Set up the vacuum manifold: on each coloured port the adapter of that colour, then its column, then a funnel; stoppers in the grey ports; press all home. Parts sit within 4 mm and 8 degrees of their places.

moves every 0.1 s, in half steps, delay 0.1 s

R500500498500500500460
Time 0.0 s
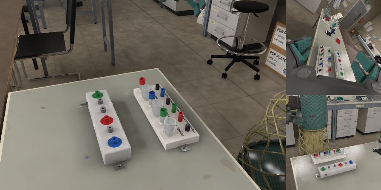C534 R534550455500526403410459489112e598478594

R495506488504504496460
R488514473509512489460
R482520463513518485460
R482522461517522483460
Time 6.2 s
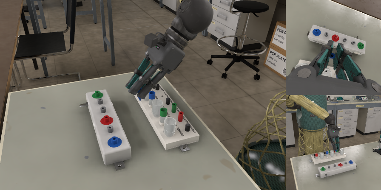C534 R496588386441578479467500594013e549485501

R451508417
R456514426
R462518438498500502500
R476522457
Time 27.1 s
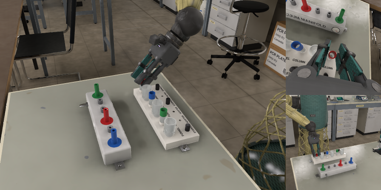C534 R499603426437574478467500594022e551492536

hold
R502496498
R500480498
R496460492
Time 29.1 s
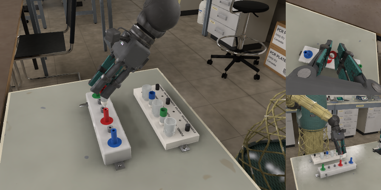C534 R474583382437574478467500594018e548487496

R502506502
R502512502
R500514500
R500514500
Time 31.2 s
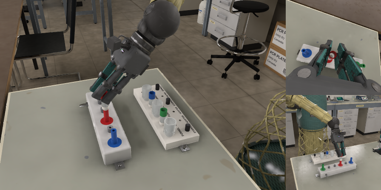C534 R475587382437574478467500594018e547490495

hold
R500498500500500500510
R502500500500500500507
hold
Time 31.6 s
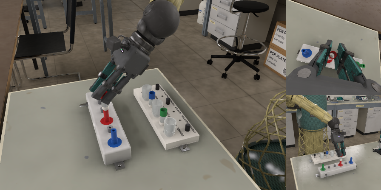C534 R474587382437575479467499594023e547490495

R502498500
R510486503
R525472509
R541466520
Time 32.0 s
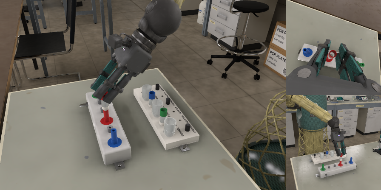C534 R476585383437575478467500594026e548489495

R556472531
R565494544
R569518554500500500500
R569534558
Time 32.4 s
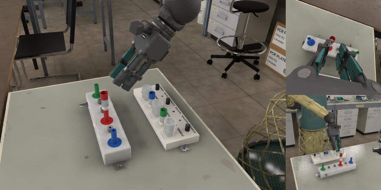C534 R489582391437574478467500594026e551481503

R567542556500500500500
R561548551
R553552545500500500500
R534556530
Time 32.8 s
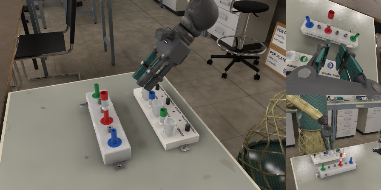C534 R503591402436574478467500594026e551482514

R517554513
R506544502
R500532500
R500516500
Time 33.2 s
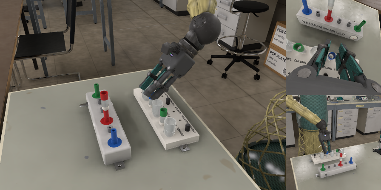C534 R506602405436574478467500594026e548489516

hold
hold
hold
R500500500
R500500500500500500475
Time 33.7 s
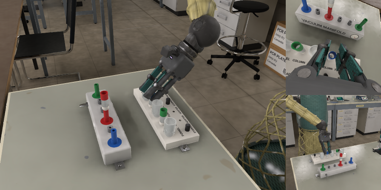C534 R506603405436574478467500594026e548490515

hold
hold
hold
R500496500
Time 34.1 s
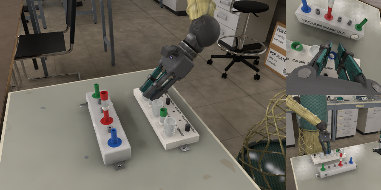C534 R506603405436574478467500594018e548490515

R500480498
R496462492e514468495
R482452469
R469448442
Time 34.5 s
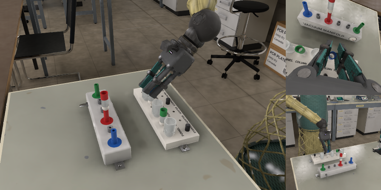C534 R505597404436574478467500594018e549487515

R458452424
R453456416
R451460415
R451464413
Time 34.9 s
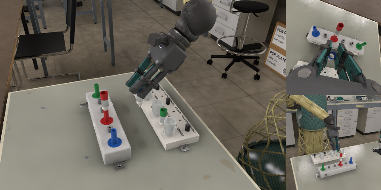C534 R496587387437574478467500594018e551482503

R451468415500500502500
R453472418
R460482426
R467494440
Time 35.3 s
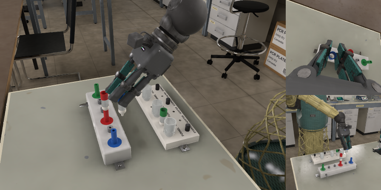C534 R485580368436574479467499594018e551484487

R478510465
R491520484
R498516496
R500506500
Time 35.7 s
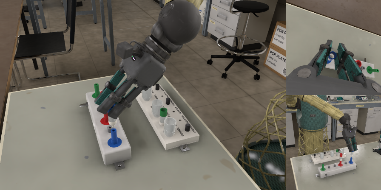C534 R481583361436574478467499594018e550490478

hold
hold
R502504500
R502510500
R502512500
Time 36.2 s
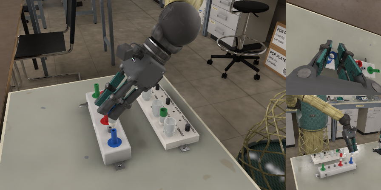C534 R482583361436574478467499594018e550490478

R500512500
R500514500
R500514498
hold
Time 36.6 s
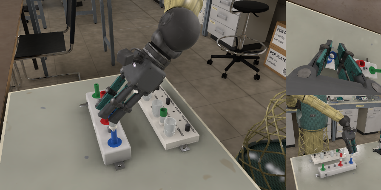C534 R482586361436574478467499594018e549491477

R502502500
hold
hold
R498512500
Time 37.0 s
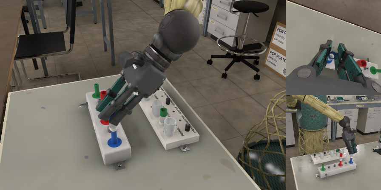C534 R482587361436573478467499594018e549492477

R498522498
R496528498
R496532498
R494532498
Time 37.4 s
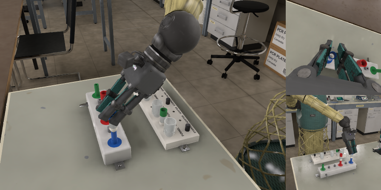C534 R482587361436573478467499594018e549492477

hold
R496522498
R498510498
R500504500
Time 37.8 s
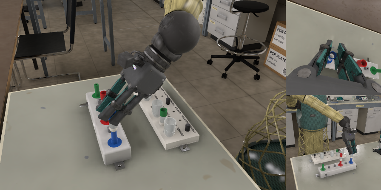C534 R482587361436573478467499594018e549492477

R500498500
R500496500
hold
hold
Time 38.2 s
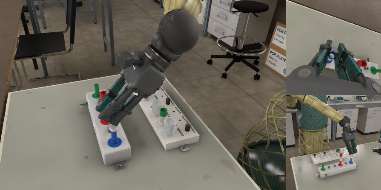C534 R482587361436574478467499594018e549492477

R500498500500500500510
R500500500500500500507
hold
R504500500
R512486503
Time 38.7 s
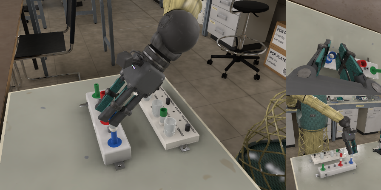C534 R481587361436574478467499594026e549492477

R525472509
R541466520
R556472531
R567494544
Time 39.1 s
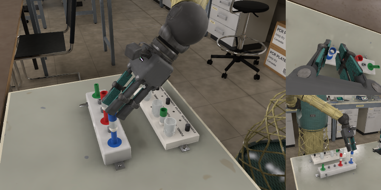C534 R489581364436574478467499594026e551485483

R571518554498500502500
R569534558
R567540556
R561546553
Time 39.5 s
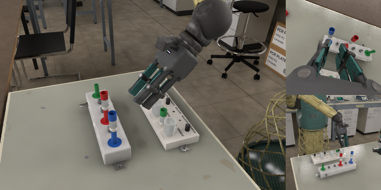C534 R502585375435573477467500594026e552481490

R553552545500500500500
R534556530
R515556513
R504546504e489524487
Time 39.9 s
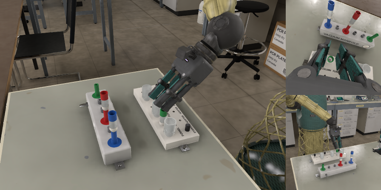C534 R513595384435572477467500594026e550485495

R502530500
R502514500
R500506500
hold
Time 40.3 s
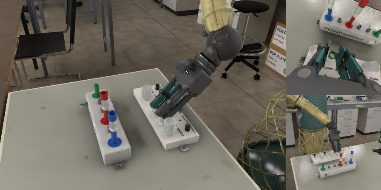C534 R514603385435572477467500594026e548489493

hold
R502498500500500500475
hold
R500500500
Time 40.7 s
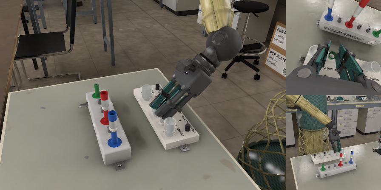C534 R514603385435573477467500594021e548489493

hold
R500498500
R498482500
R494464504
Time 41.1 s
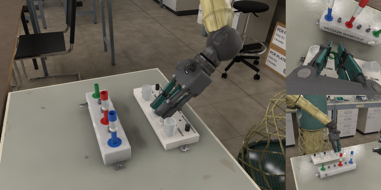C534 R514603385435573477467500594018e548489493

R473454516
R448454529
R428456540
R420460545
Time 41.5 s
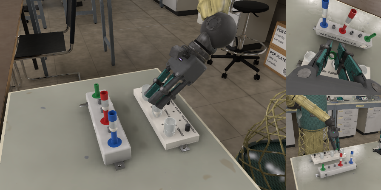C534 R508594388435573477467500594018e550483499

R418462547
R418468547
R418470547
R417472549
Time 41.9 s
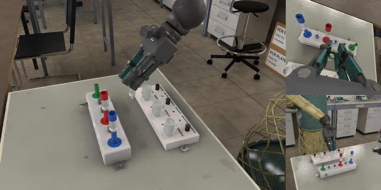C534 R490586398435573477467500594018e552480510

R418476547
R422480544
R434488538
R446496531
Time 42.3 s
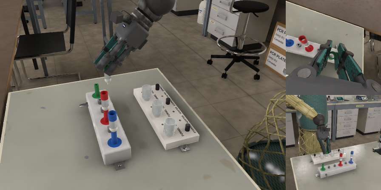C534 R472580409435573477467500594018e552481518

R467510518
R486520507
R498516500
hold
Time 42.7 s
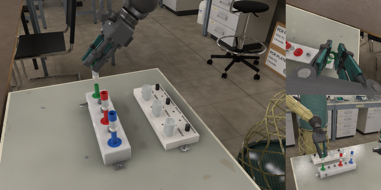C534 R463582413435573477467500594018e551484520

R502498500
hold
R500500500
R500506498
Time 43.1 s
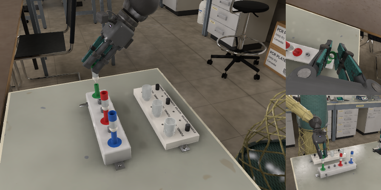C534 R463583413435572477467500594018e551484520

R498510498
R498512498
R500514500
R502514500
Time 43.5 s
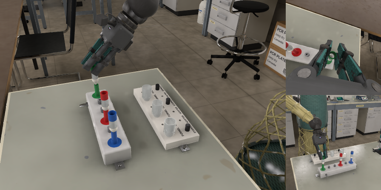C534 R463584413435572477467500594018e550485519

R500516500
hold
hold
R500504498
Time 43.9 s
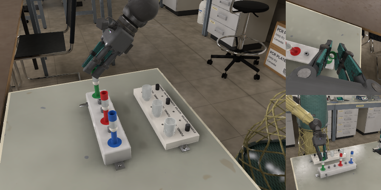C534 R463587413435572477467500594018e550486519

hold
hold
R498512498
R498520498
R496528498
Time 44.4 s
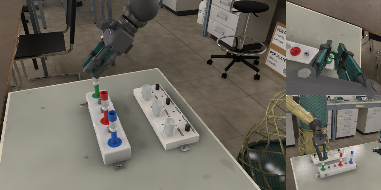C534 R463587413435572477467500594018e550487519

R494532498
R494532498
R494530498
R496520498
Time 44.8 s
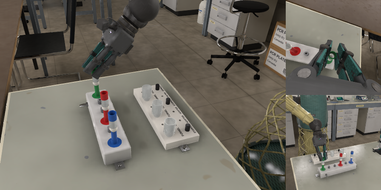C534 R463587413435572477467500594018e549487518

R498510498
R498502498
R500496498
hold
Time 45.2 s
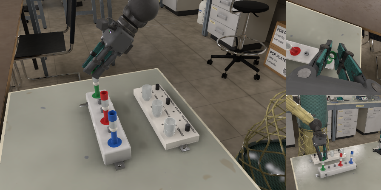C534 R463587413435573477467500594018e550487519

hold
R500498500500500500522
R500500500
hold
R502498500
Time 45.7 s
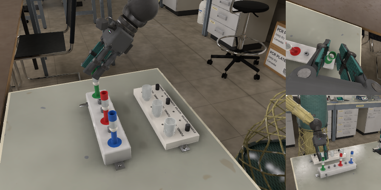C534 R463587413435573478467499594039e550486518

R512484503
R526470507
R547466511
R567476510
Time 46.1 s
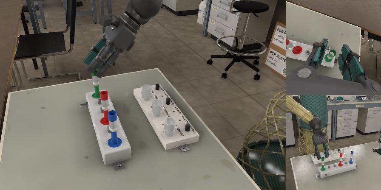C534 R466584414435573478467500594041e551484520

R581500508
R590524503500500498500e509488512
R592540499
R588546497502500498500
